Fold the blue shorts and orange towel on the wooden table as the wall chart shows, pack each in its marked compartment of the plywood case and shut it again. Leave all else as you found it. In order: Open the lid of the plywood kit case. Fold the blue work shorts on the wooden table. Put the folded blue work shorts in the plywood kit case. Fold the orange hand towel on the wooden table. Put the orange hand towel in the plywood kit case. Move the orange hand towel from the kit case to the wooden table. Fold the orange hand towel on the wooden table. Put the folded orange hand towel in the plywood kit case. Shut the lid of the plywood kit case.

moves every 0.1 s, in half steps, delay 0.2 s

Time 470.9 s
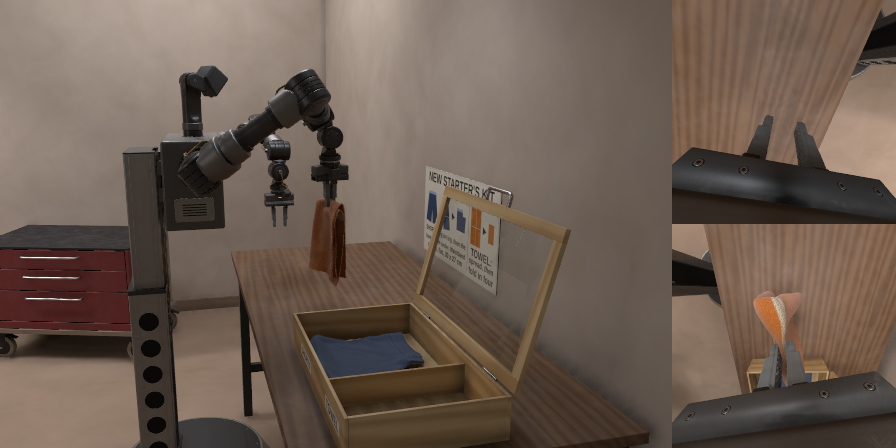C512 R494593729500600500590500543008e480504671 L443633838500600500403500477031e421540888

hold
hold
hold
hold
hold
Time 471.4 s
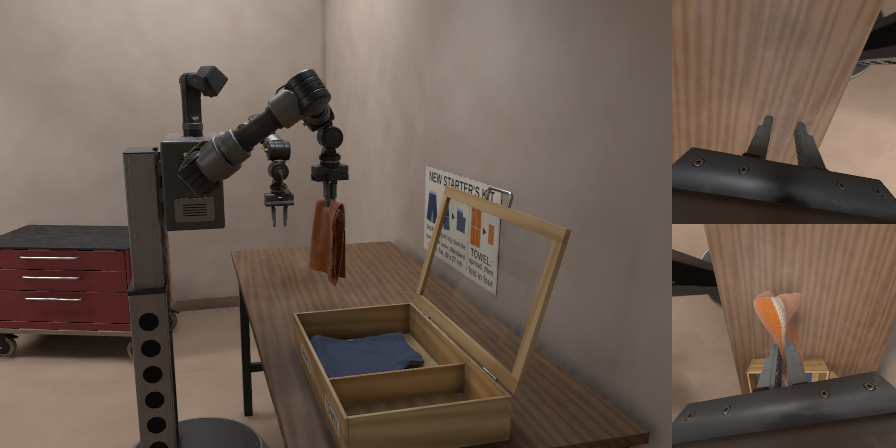C512 R494593729500600500590500543008e480504671 L443633838500600500403500477031e421540888

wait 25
B500500499
B500500495
B499500489
B499500481
B499500475
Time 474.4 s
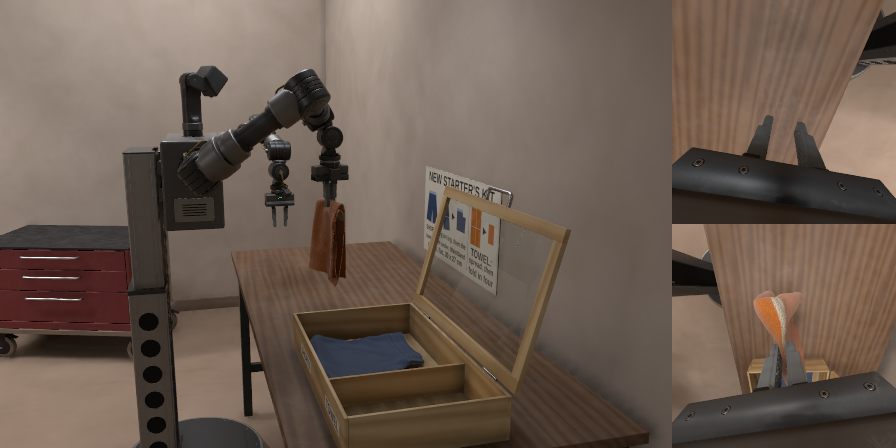C512 R494593727500600500591501542008e479504669 L445633837500600500402500478031e422540888

R499500497 B498500469
R499500497 B497500462
B497500456
L499498497 B497500450
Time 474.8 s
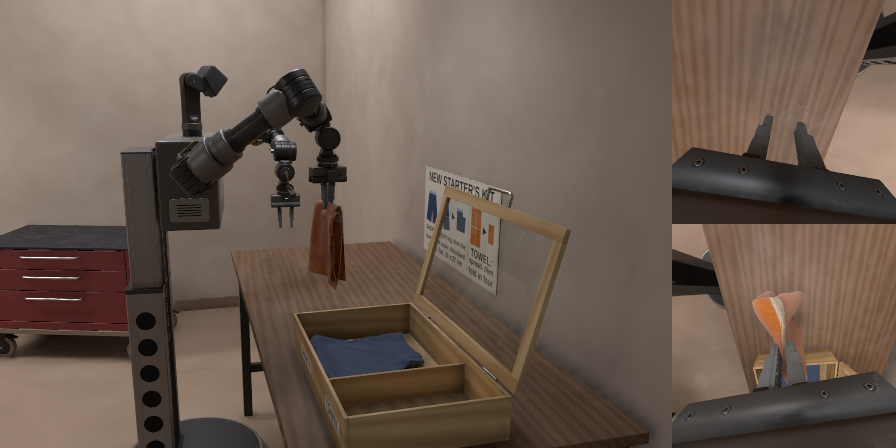C512 R492593718500600500594501535008e474504663 L451633831500600500401500485031e431540884

R499500497500502500500 B497500445
R499500497 B497500439
L501500498 B496500434
B496500430
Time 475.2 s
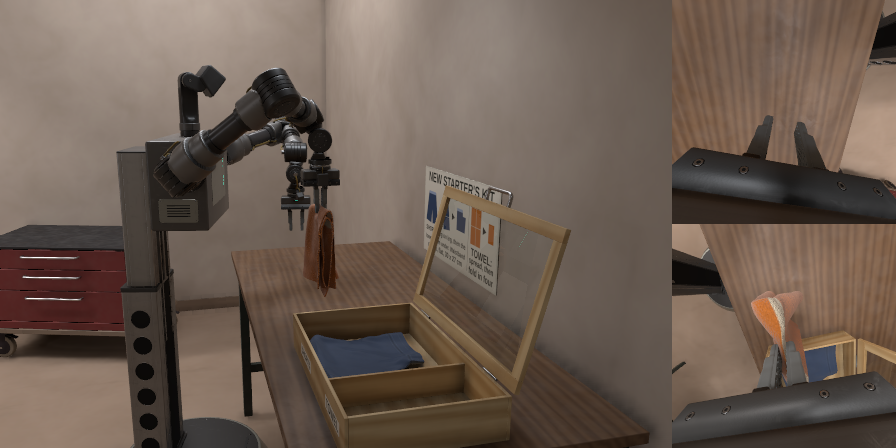C512 R486593700500600500598500521008e461504649 L463633818500600500400500500031e450540874

B496500428
B496500424
B495500420
B495500417
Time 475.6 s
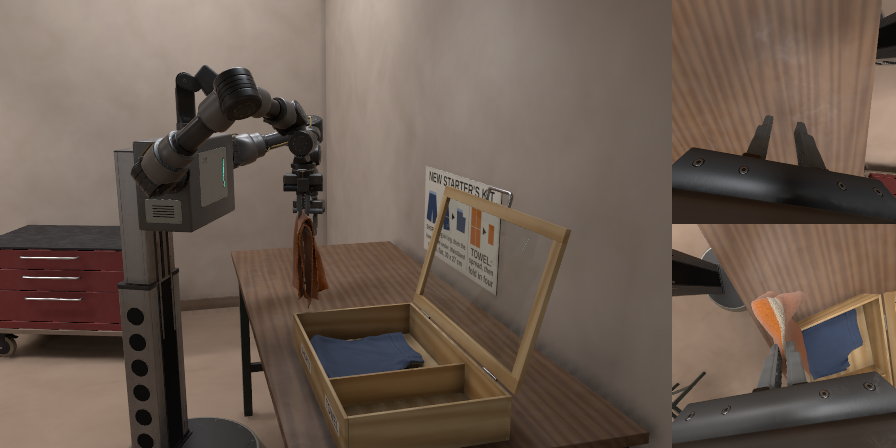C512 R473593677499600500600501499008e439504633 L475633797500600500402500521031e474540855

R497500498501502498500 L498498499502502501500 B495500417
B495500416
L498500499500500500500 B495500413
B495500412
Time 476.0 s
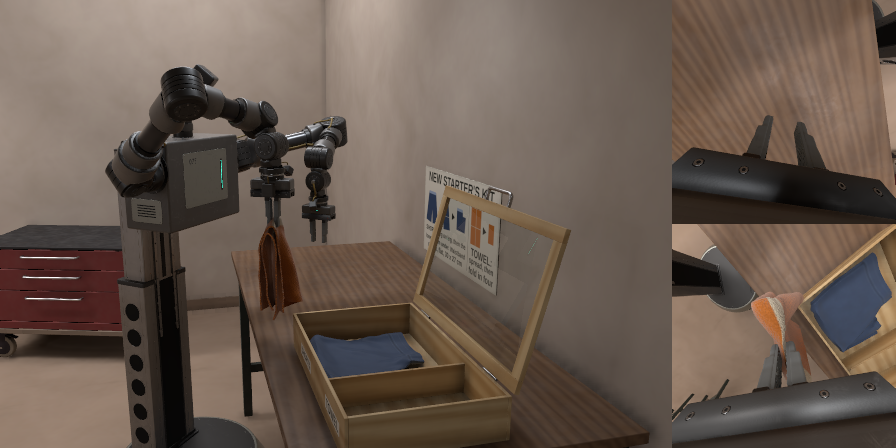C512 R453593654500600500597500475008e409504619 L484633770500600500411499545031e497540827

B494500413
B494500415
R499498502 B495500415
B495500415
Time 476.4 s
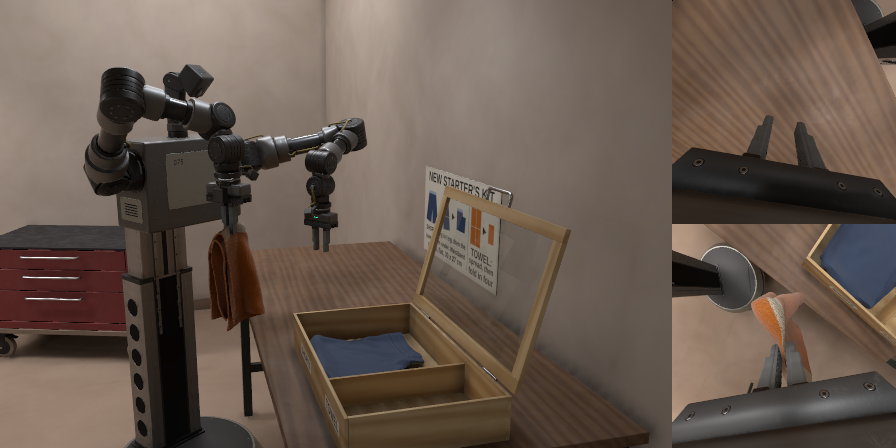C512 R426593636500600500587500451008e374504614 L486633740500600500425500566031e513540792

B495500418
B495500422
B496500425
B496500429
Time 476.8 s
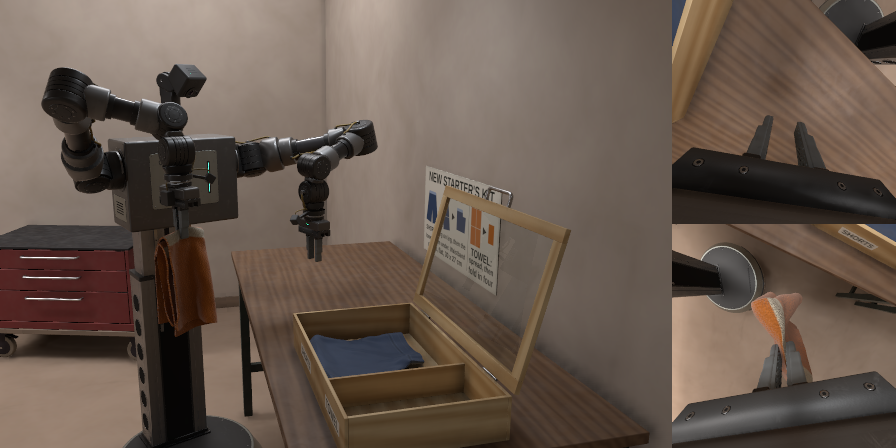C512 R397593626500600500572500431008e341504617 L480633712500600500443500582031e519540756

B496500433
L502500501 B496500439
R502498501 B496500444
B496500447
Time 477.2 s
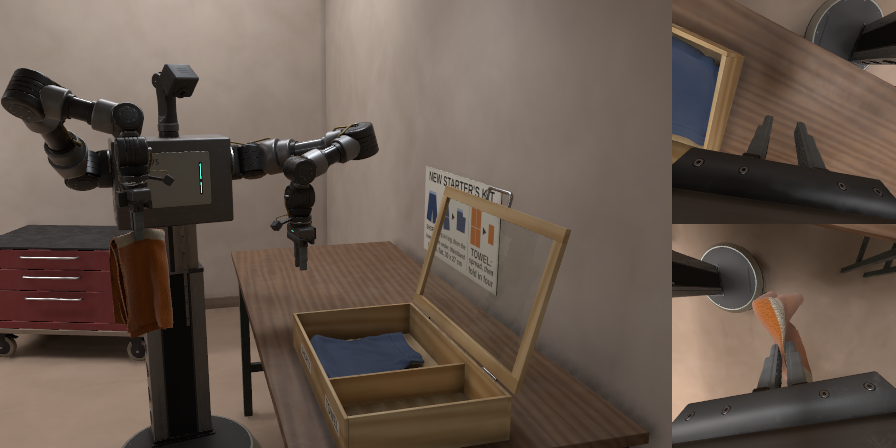C512 R371593623500600500557500418008e314504626 L471633690500600500461500592031e518540724

B497500454
B498500461
L502500501 B498500467
B498500473
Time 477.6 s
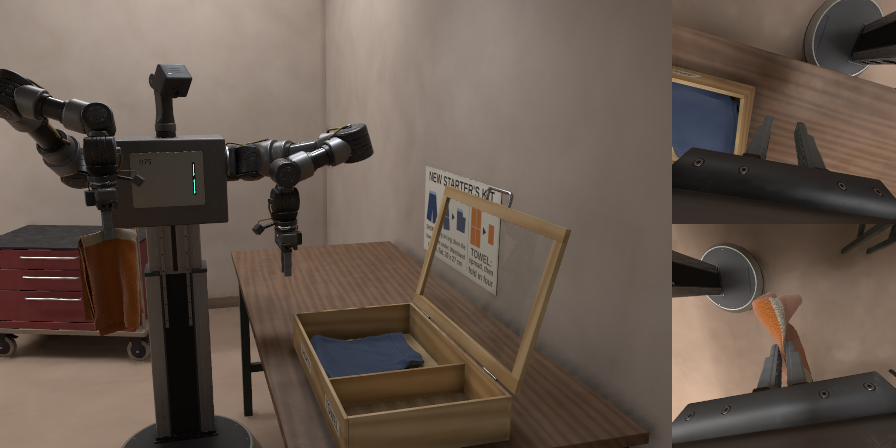C512 R353593624501600500544500410008e296504636 L461633676500600500476500597031e512540701

B499500479
R502500501 B499500486
R503500499 L501500503 B499500493
B502500499
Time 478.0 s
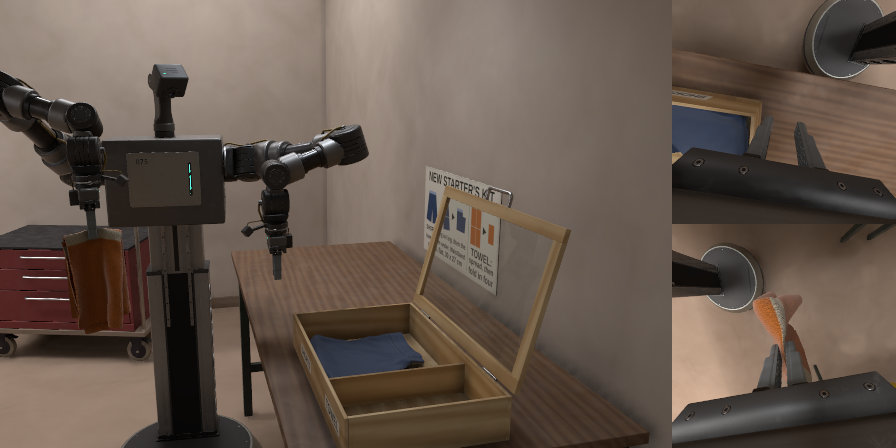C512 R344593626500600500537500407008e287504643 L456633669500600500483500599031e508540690

B507500500
L501500498 B515500501
R501502496502500501500 B523500501
B530500502
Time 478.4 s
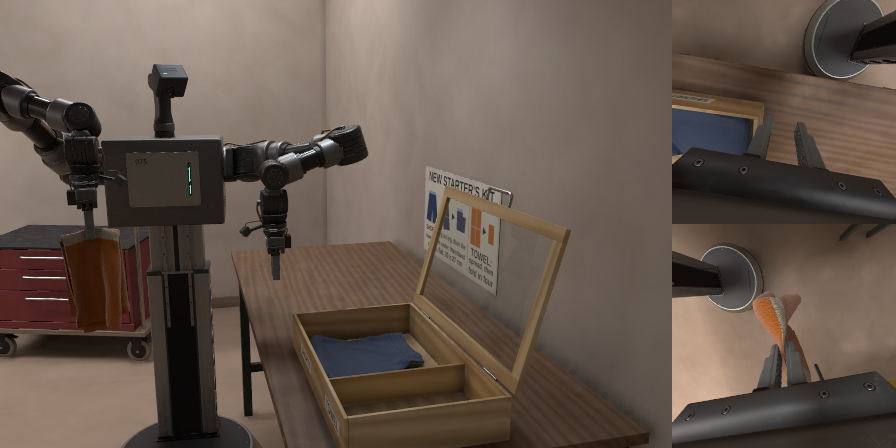C512 R343592624500600500536500407008e286504641 L455633667500600500484500599031e508540685

R500502493 B536500503
B543500503
B550500502
B556500501
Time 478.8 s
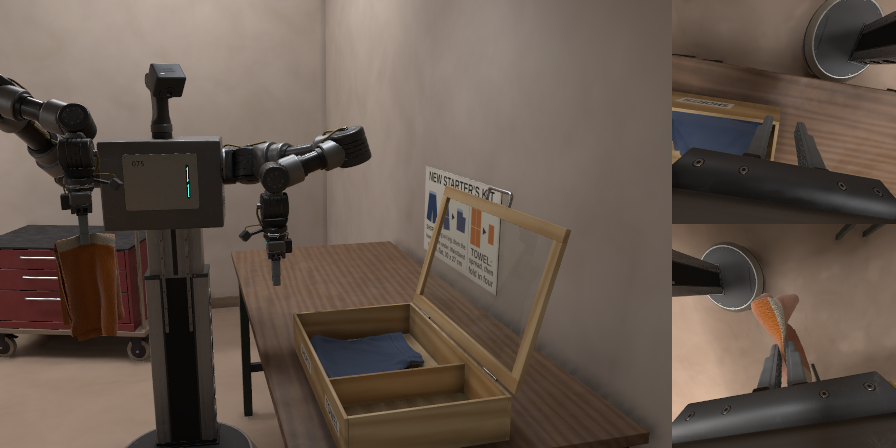C512 R346593609500600500537500407008e289504626 L458633651500600500484500599031e510540670

B559500501
B564500500
B567500500
B571500500
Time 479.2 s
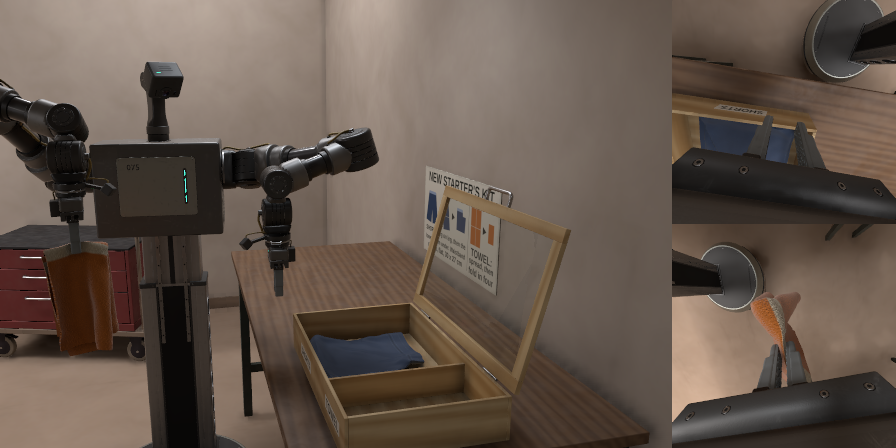C512 R349593587500600500537500407008e292504608 L461633630500600500484500599031e513540652

B571500500
B573500500
B573500500
B573500500
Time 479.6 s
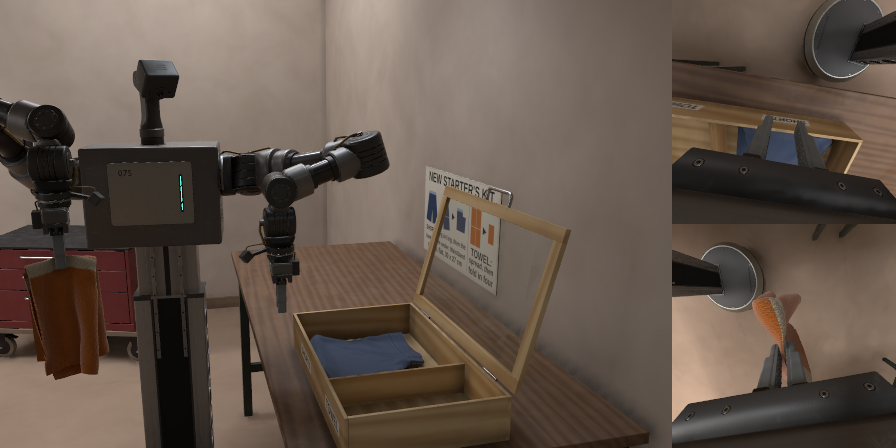C512 R354593553500600500537500407008e297504571 L466633596500600500484500599031e518540615

B572500500
B570500500
B567500500
B562500500
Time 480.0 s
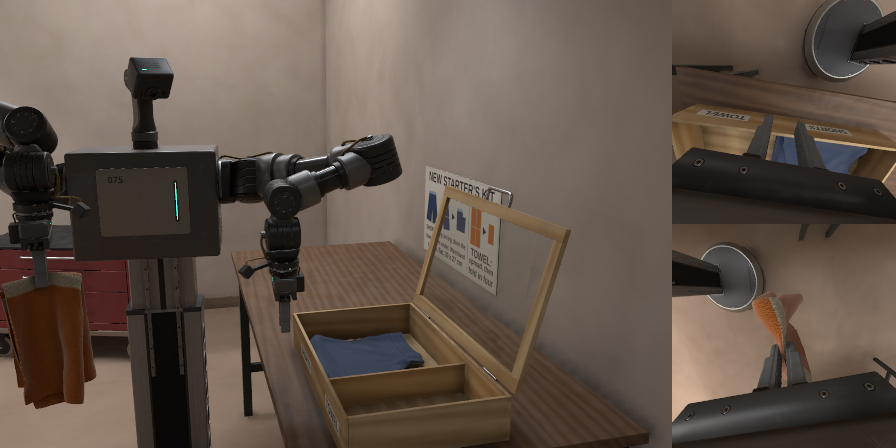C512 R358593523500600500537500407008e301504541 L470633566500600500484500599031e522540585

B558500500
B553500500
B547500500
B542500500
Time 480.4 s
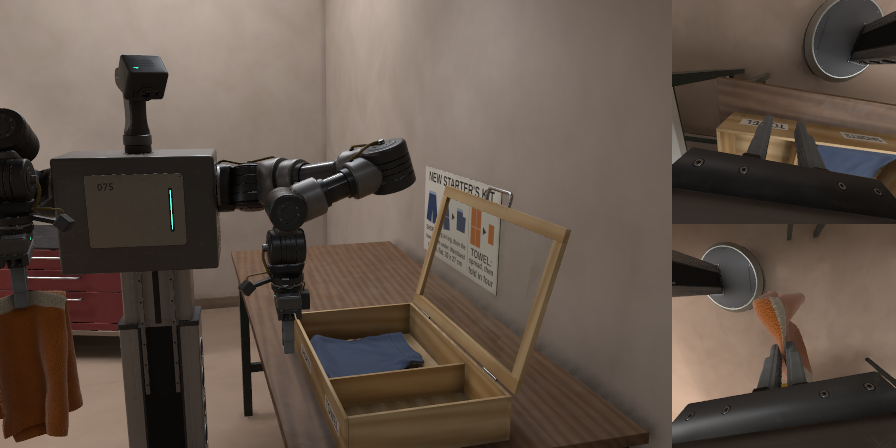C512 R362593500500600501537501407008e304504521 L474633543500600500484500599031e525540565

B535500500
B527500500
B520500500
B513500500
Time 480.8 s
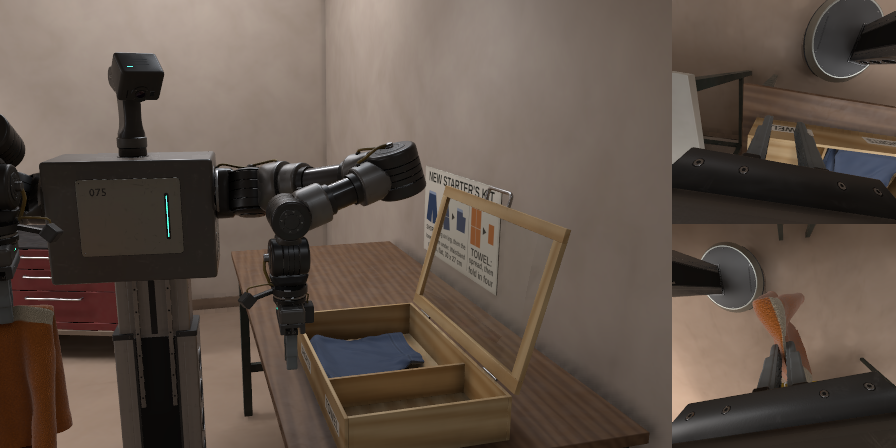C512 R364593483500600501537501407008e307504503 L476633527500600501484499599031e528540548

hold
B501500502
B500500508
B500500517
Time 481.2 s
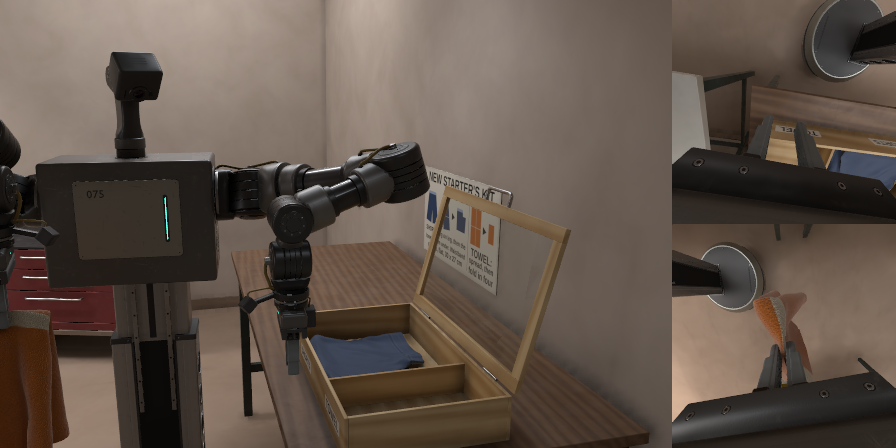C512 R365593479500600501537501407008e308504497 L477633523500600500483500599031e529540542

B501500525
R503500499500500500500 B502500533
L503500502 B502500540
R502500501 B502500546
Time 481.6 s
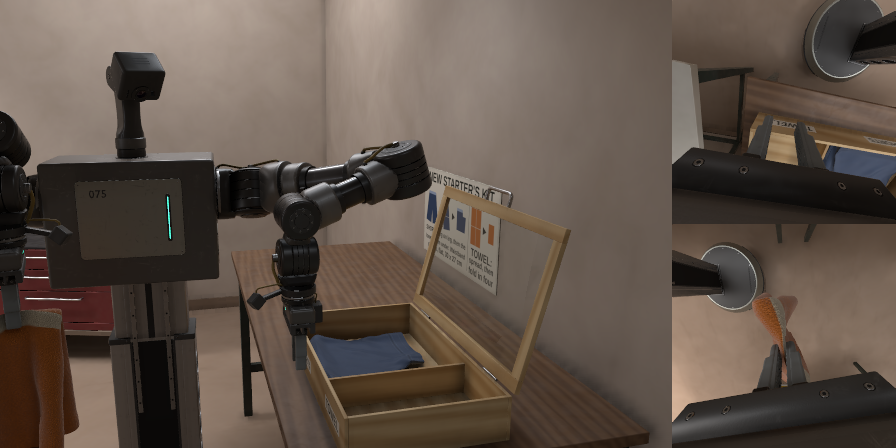C512 R372593478500600500542500409008e313504494 L481633528500600500478500598031e531540548

B503500552
R502498501 B503500558
R503500499500498500500 L500500500500498500500 B504500564
B504500568
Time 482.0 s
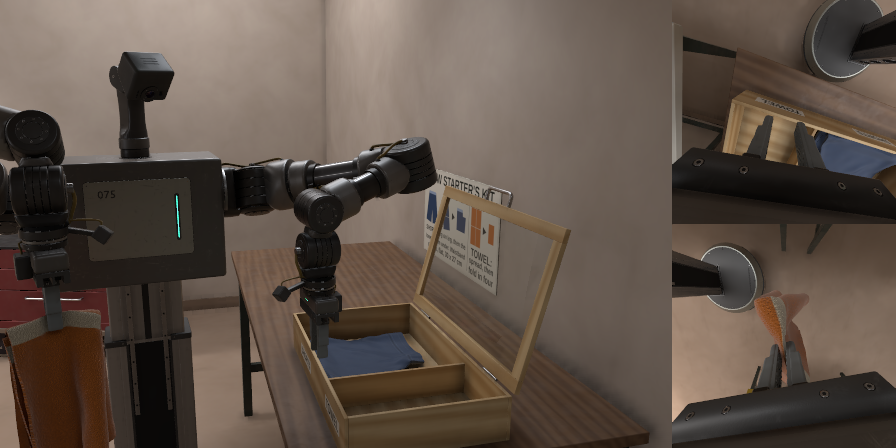C512 R390593477500600500554500416008e328504484 L491633542500600500464500593031e537540568

L502500501 B504500572
B504500576
B505500580
R501498503 B505500583
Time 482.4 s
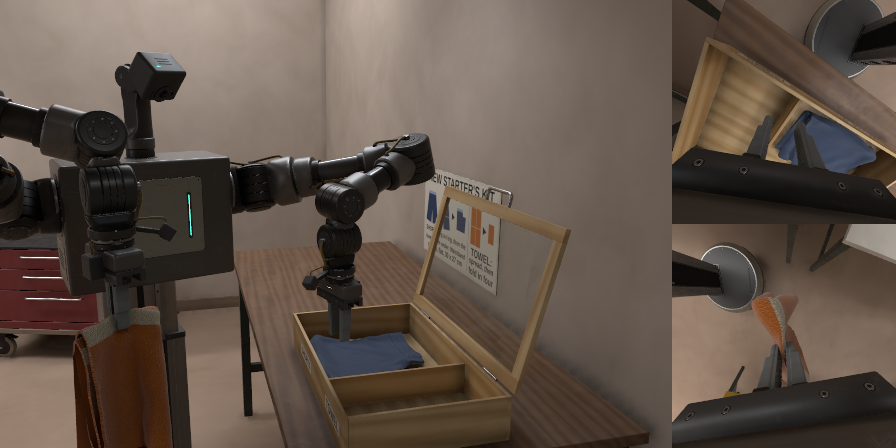C512 R416593479500600500571500429008e352504474 L501633563500600500445500583031e541540598

B504501585
R502498501500498500500 B504501586
R499498502 B505501585
L499500502 B505501584
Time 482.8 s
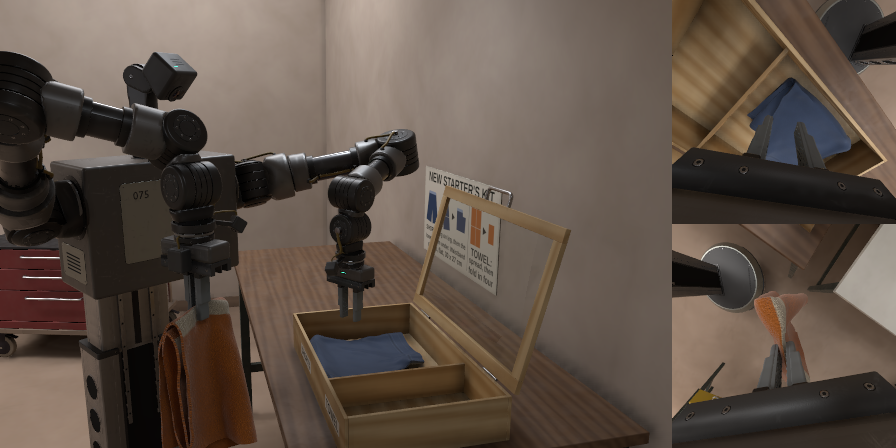C512 R445593489500600500586500449008e385504468 L507633592500600500426500567031e537540634

B505500584
B505500583
B505500583
B504500578
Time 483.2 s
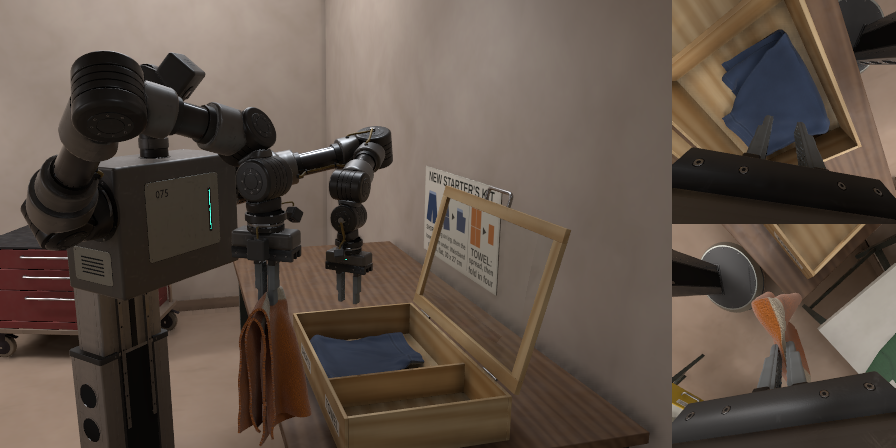C512 R474593508500600500597500475008e426504473 L505633624500600500410500544031e520541678

B504500575
B504500570
B504500566
B503500561
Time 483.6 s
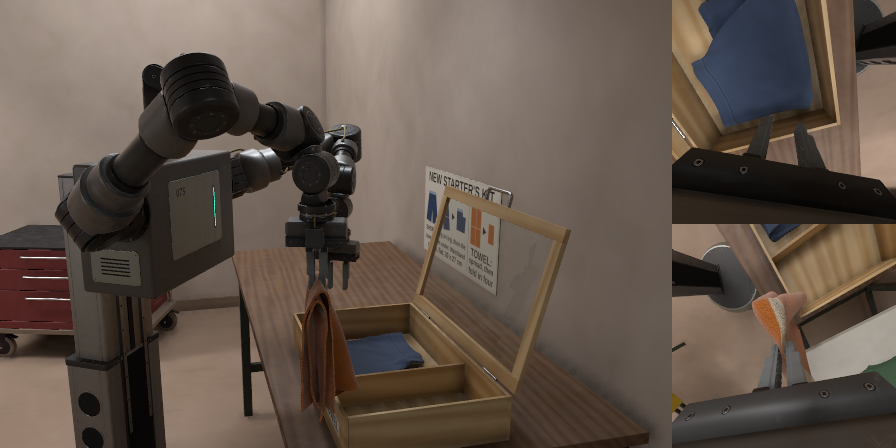C512 R491593527500600500600500495008e448504481 L498633647500600500403500525031e505541699

B503500555
R497498498 B503500549
B503500543
B502500536
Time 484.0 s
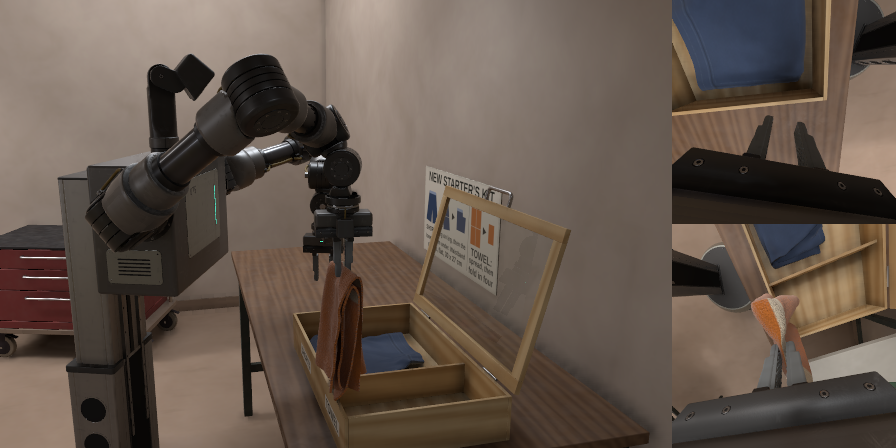C512 R503593545500600500599500513008e469504493 L489633664500600500400500508031e485541718

L499498497 B501500528
R499500497 B501500521
L499500497 B501500514
R499500497500500500500 L502500497500502500500
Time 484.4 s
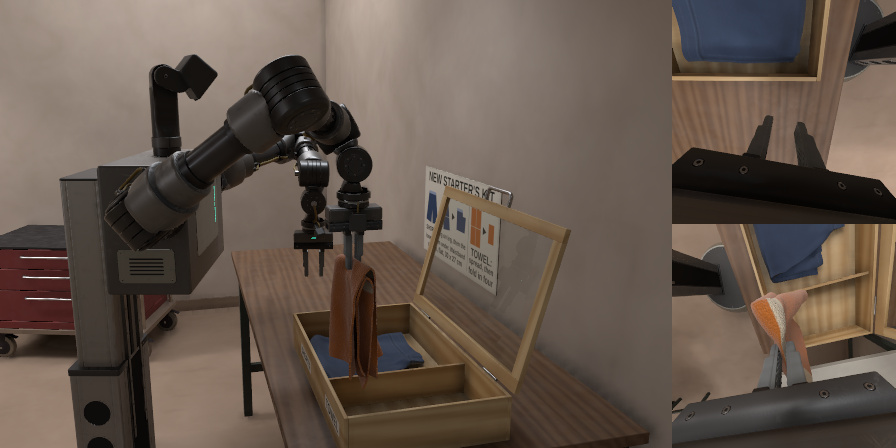C512 R507593557500600500597500523008e480504502 L482633674500600500400500498031e472540728

hold
hold
hold
hold
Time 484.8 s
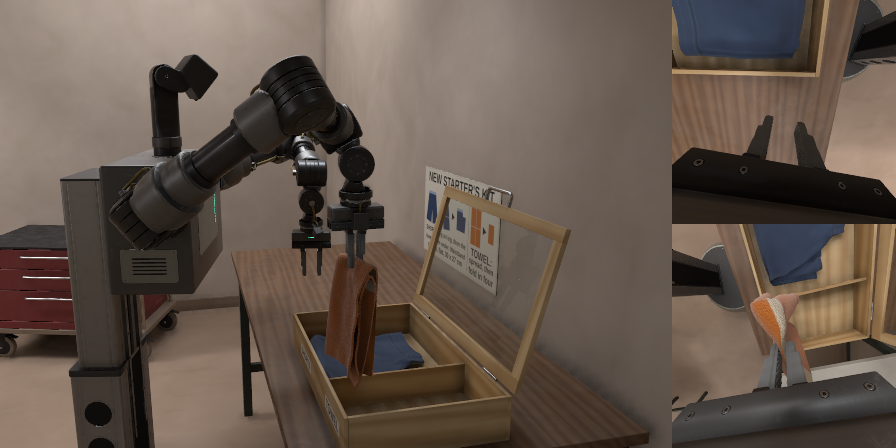C512 R508593558500600500597500524008e483504504 L481633675500600500400500497031e469540729

hold
hold
hold
hold
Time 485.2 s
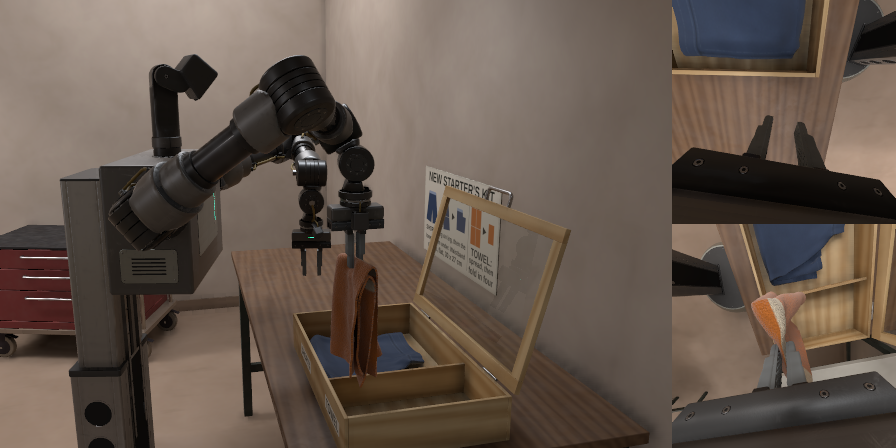C512 R508593558500600500597500524008e483504504 L481633675500600500400500497031e469540729

hold
hold
hold
hold
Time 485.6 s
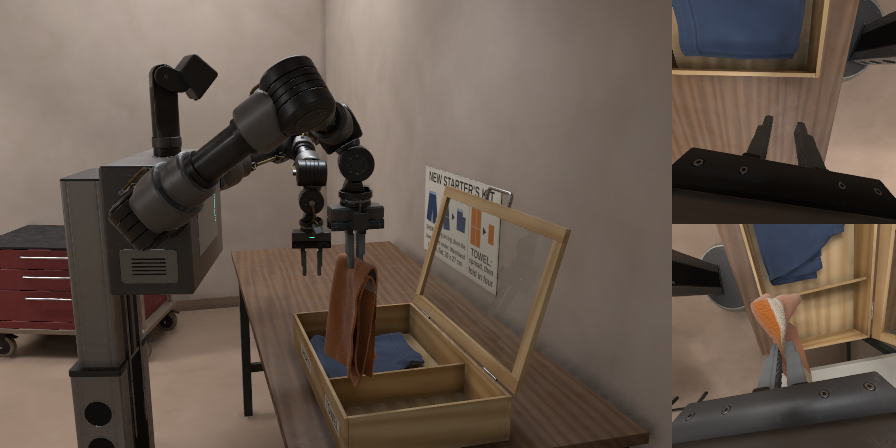C512 R508593558500600500597500524008e483504504 L481633675500600500400500497031e469540729

hold
hold
hold
hold
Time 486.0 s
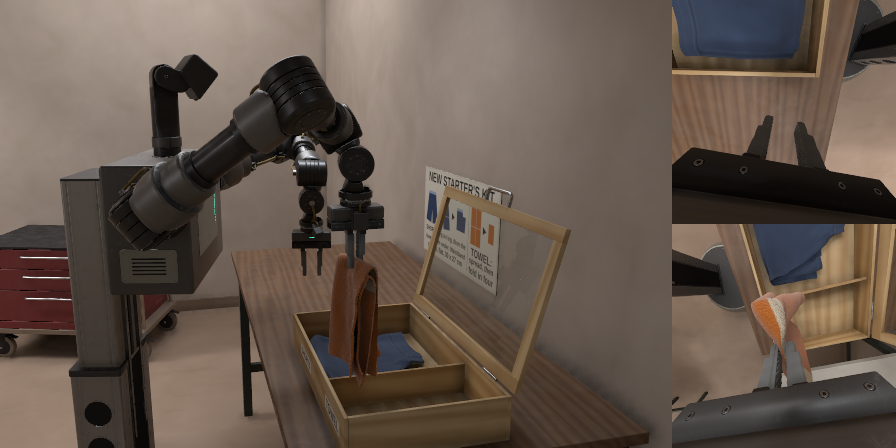C512 R508593558500600500597500524008e483504504 L481633675500600500400500497031e469540729

hold
hold
hold
hold
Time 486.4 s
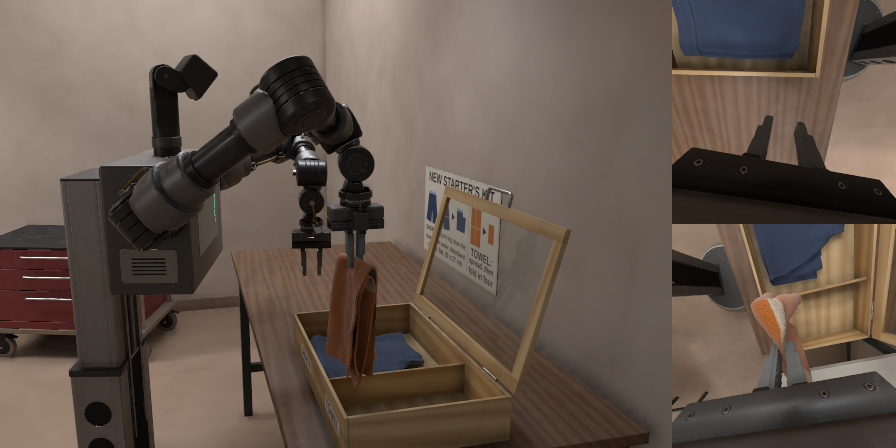C512 R508593558500600500597500524008e483504504 L481633675500600500400500497031e469540729

hold
hold
hold
hold
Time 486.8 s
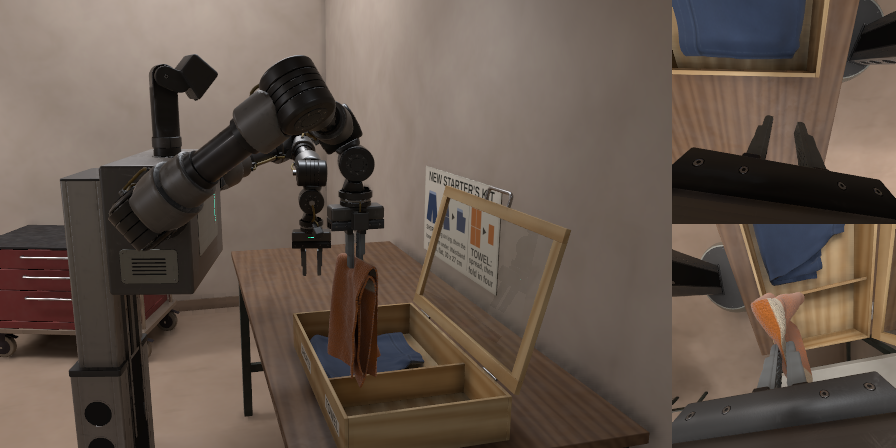C512 R508593558500600500597500524008e483504504 L481633675500600500400500497031e469540729

hold
hold
hold
hold
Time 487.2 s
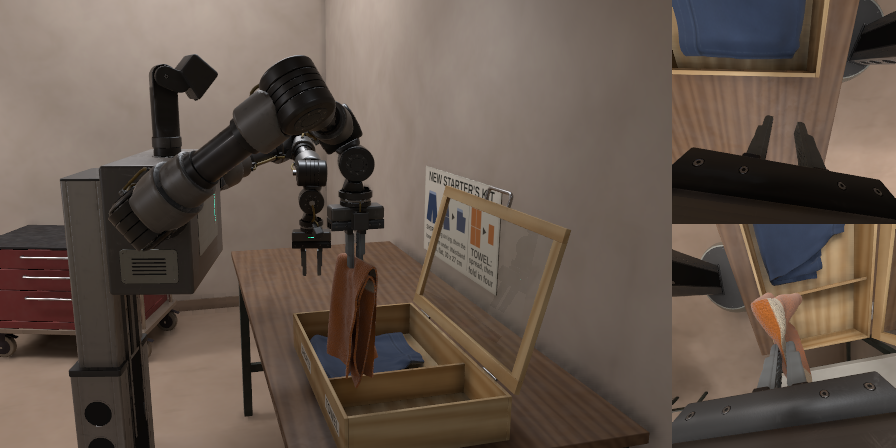C512 R508593558500600500597500524008e483504504 L481633675500600500400500497031e469540729

hold
hold
hold
hold
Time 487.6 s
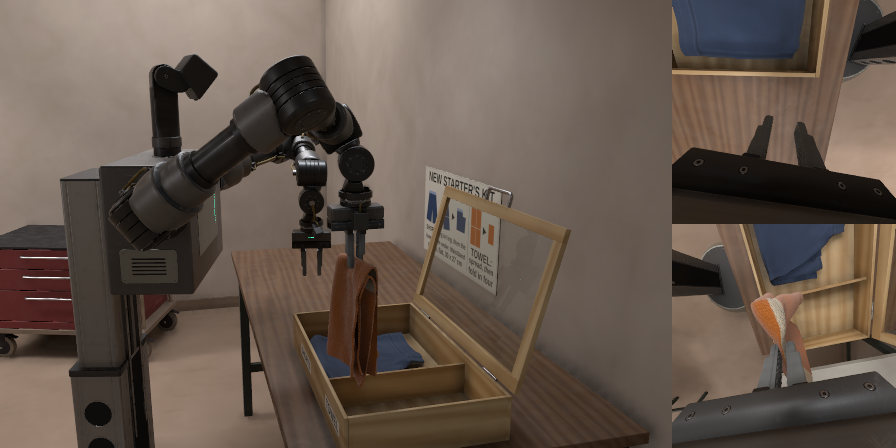C512 R508593558500600500597500524008e483504504 L481633675500600500400500497031e469540729

hold
R490500493499500502500
R480500484499500504500
R465502473499498509500
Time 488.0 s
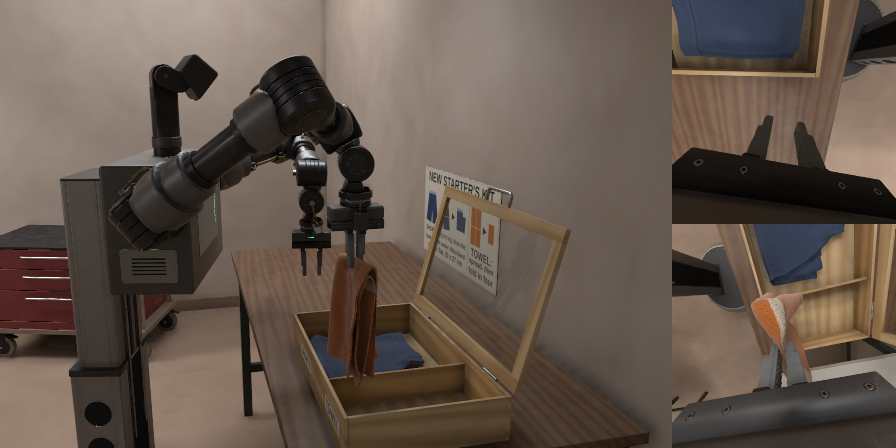C512 R508593558500600500597500524008e483504504 L481633675500600500400500497031e469540729

R456502465498498511500
R451504461498500511500
R451504461498500511500
R450504463496500512500
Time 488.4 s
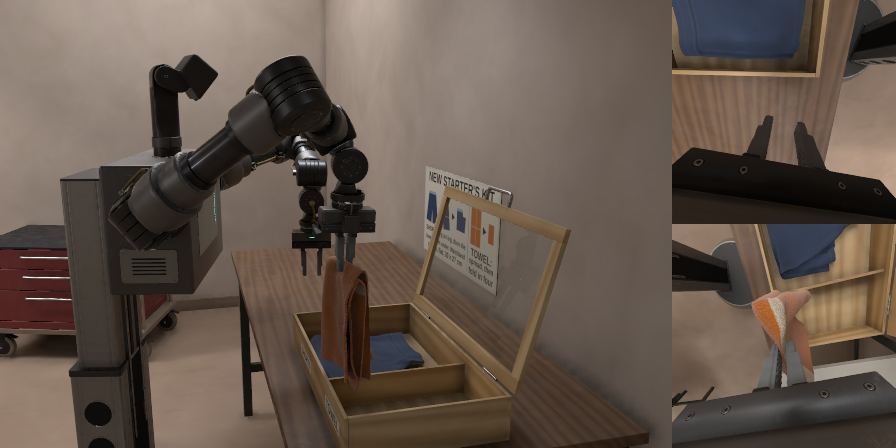C512 R501593553495600499597506524008e481504500 L481633675500600500400500497031e469540729

R450502463496500512500
R452502464496500512500
R451504461496500512500
R453508465496500512500e486502471
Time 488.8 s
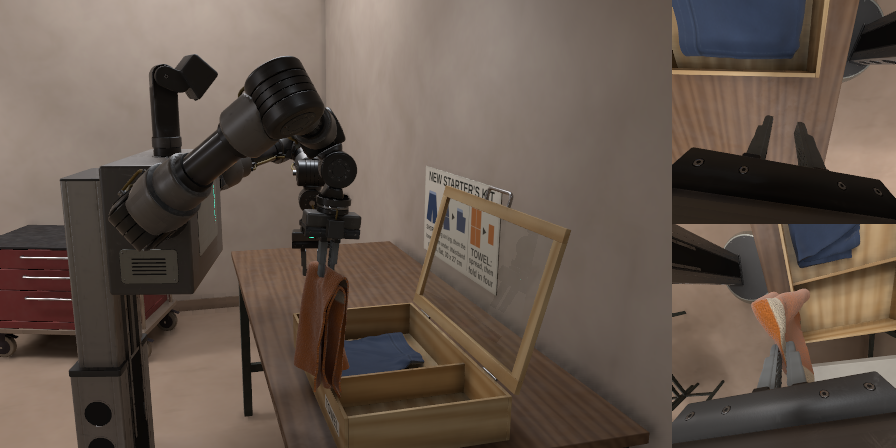C512 R492594545488599497596513523008e478505492 L481633675500600500400500497031e469540729

R456514469496500512500e490506476
R463528479498500511500e503516485
R469542488499500509500e514526490
R477550494
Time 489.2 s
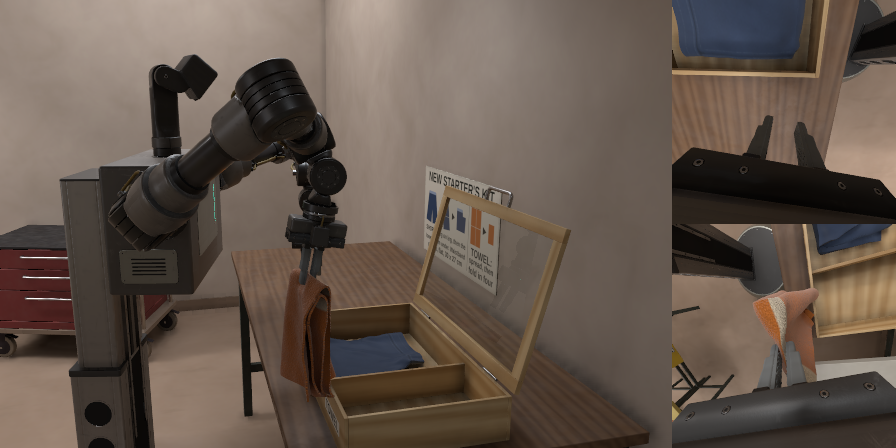C512 R482596538480598495595520523008e476506487 L481633675500600500400500497031e469540729

R486552495
R492554497500500500500
R496554499501500498500
R497548501501500496500
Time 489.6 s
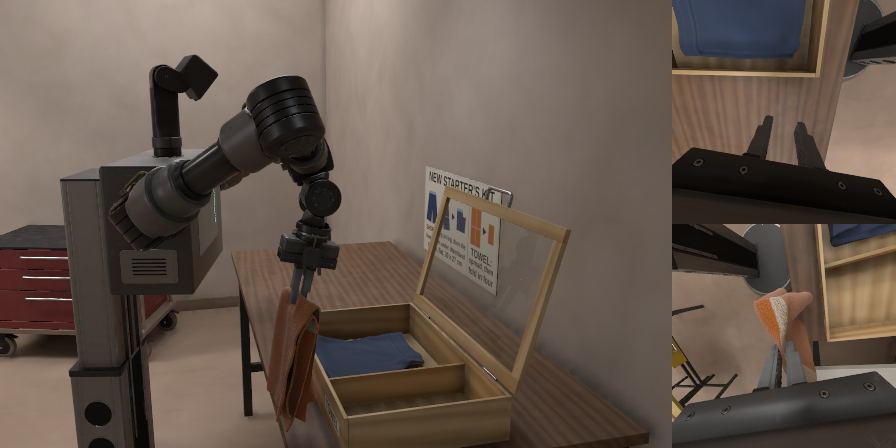C512 R478608537478597495595523523008e480514485 L481633675500600500400500497031e469540729

R502536501
R509520501
R519510504502500497500
R530508506502500494500
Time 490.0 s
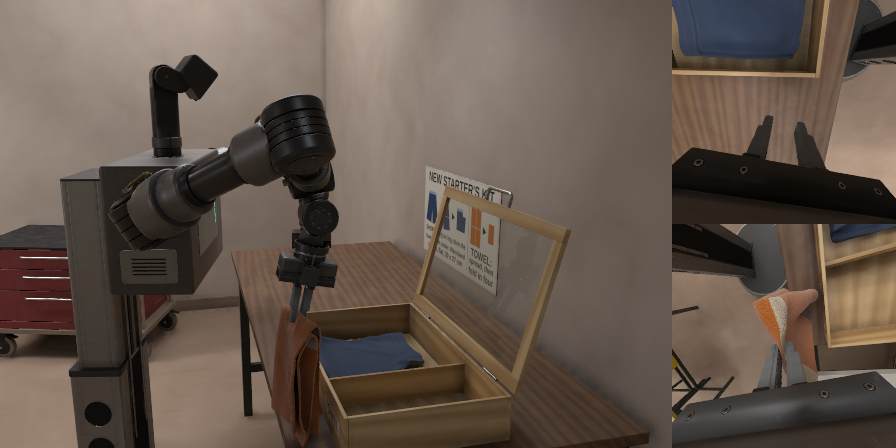C512 R479615537480598495595521523008e484518486 L481633675500600500400500497031e469540729

R539510510502500494500e508502513
R544510511500500493500
R545510512501500491500
R545510512501500491500
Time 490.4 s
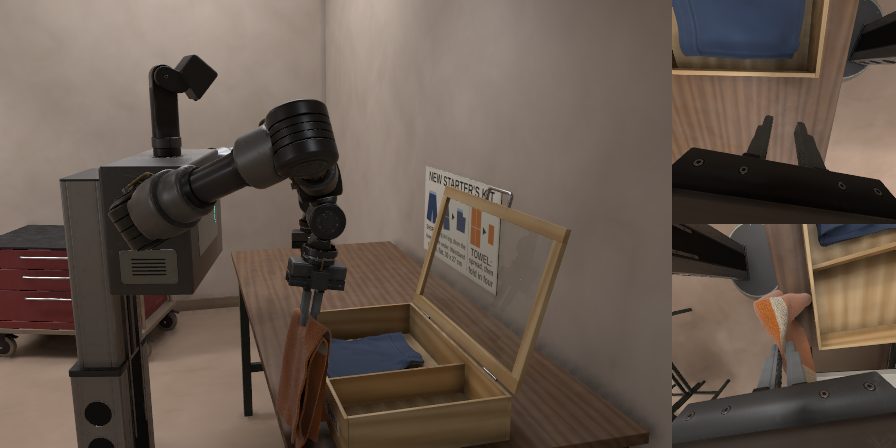C512 R485617539483598496596518523008e485520487 L481633675500600500400500497031e469541729

R545512509503500492500
R545514509502500494500
R545516509502500494500
R542518510502500494500
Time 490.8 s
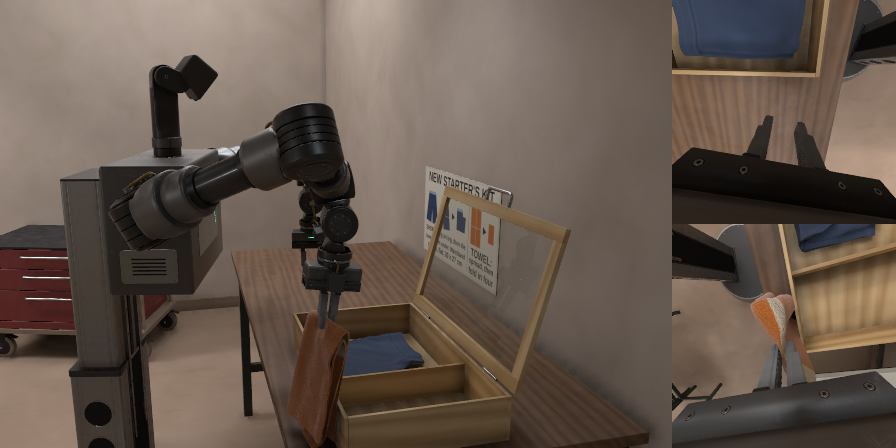C512 R494620541488599497596513523008e487522490 L481633675500600500400500497031e469540729

R539522510502500494500
R538524509500500493500
R538526509500500493500
R536526508502500494500
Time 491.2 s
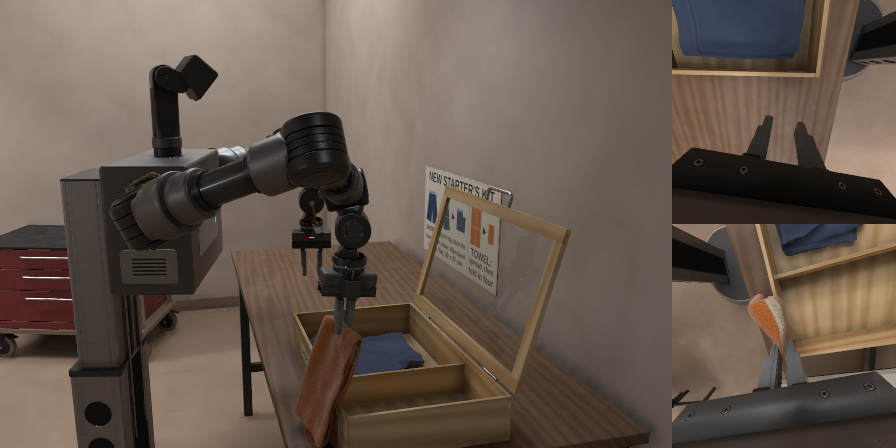C512 R502624543491600498597509523008e490525492 L481633675500600500400500497031e469541729

R538526509502500494500
R538526509502500494500e511514515
R538526509502500494500
R533528508
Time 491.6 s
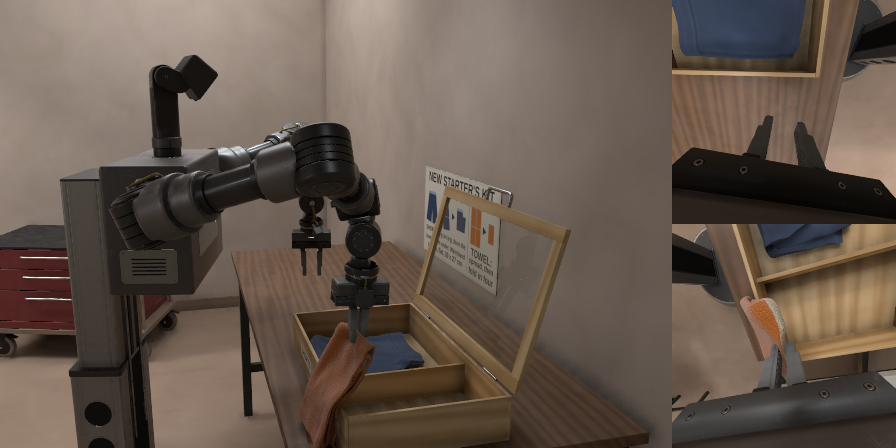C512 R510629545494600498597506523008e493529495 L481633675500600500400500497031e469541729

R532532507501500496500
R530534506
R527536507
R527534507501500496500
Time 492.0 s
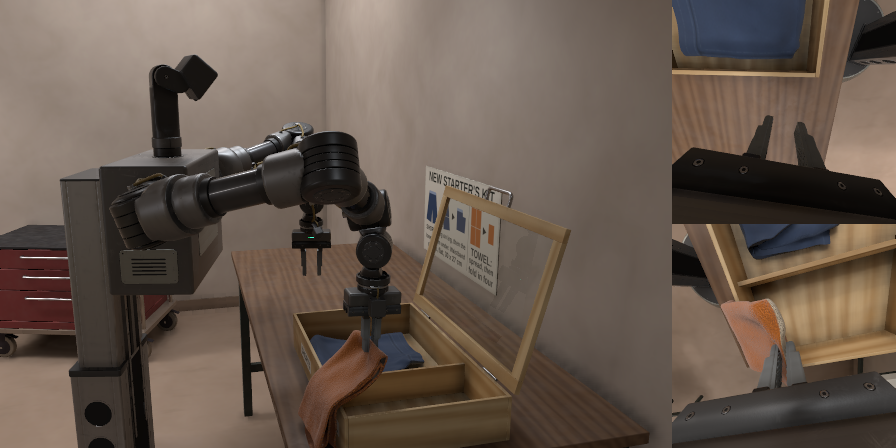C512 R516635546496600499597504523008e496533499 L481633675500600500400500497031e469541729

R527534507
R527536507
R527536507502500497500
R528536505
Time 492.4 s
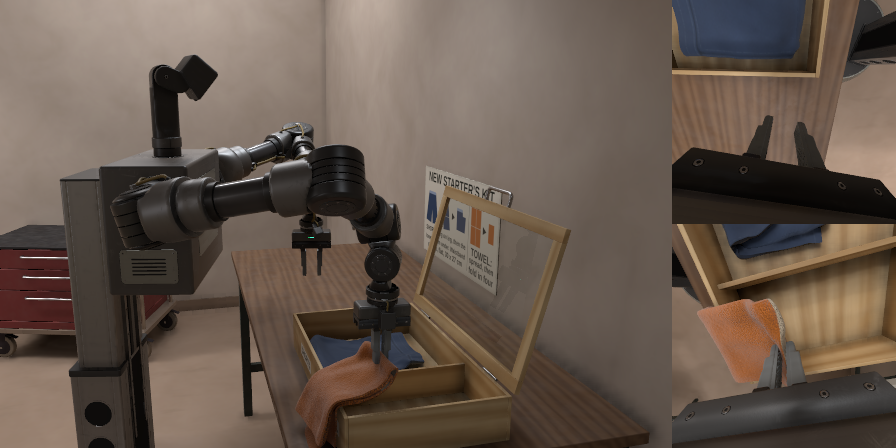C512 R522642548498600499597502523008e498539502 L481633675500600500400500497031e469540729

R528536505501500496500
R527536507
R524534507
R517522504
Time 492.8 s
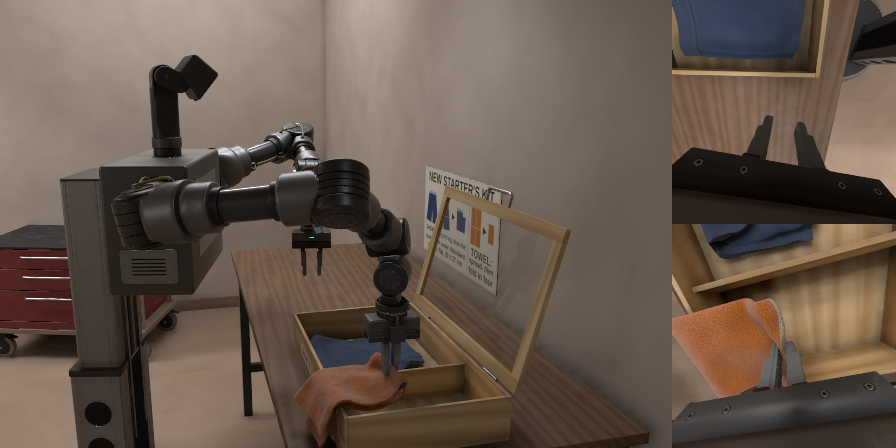C512 R527650549499600500597501523008e500545505 L481633675500600500400500497031e469540729

hold
hold
hold
R500500500501500498500
